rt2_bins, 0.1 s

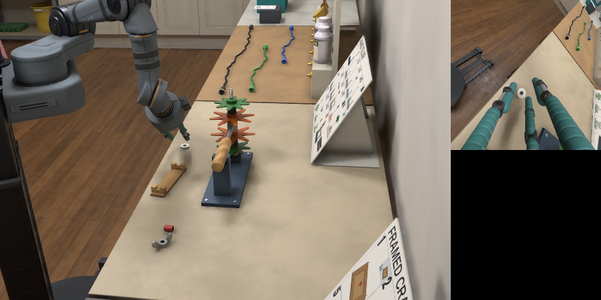R 422 -4 57, 36 60 -72, 37 61 70, 43. Base. Camera 43 -1511 792, 29 84 -46, 94 -35 -4

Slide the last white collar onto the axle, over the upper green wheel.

0 132 128 122 128 128 128 170 128 128 128
